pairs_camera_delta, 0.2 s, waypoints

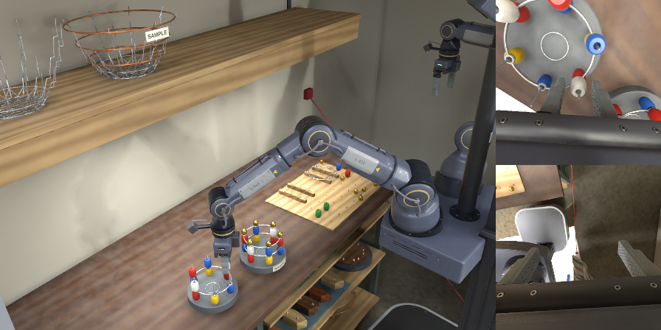R 748 -294 1731, 5 87 48, 73 -36 58, 110. L -64 298 1346, 5 87 48, 6 -48 87, 36. Base. Camera 993, -4 -87 -48

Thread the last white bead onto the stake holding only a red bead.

R: position x=+0 y=+0 z=+1 rotation rx=+0.0 ry=+0.0 rz=+0.1 | L: position x=+0 y=-1 z=+0 rotation rx=+0.3 ry=+0.0 rz=+0.8 grip=-1 | base forward=+0 left=+0 turn_left=+0.0
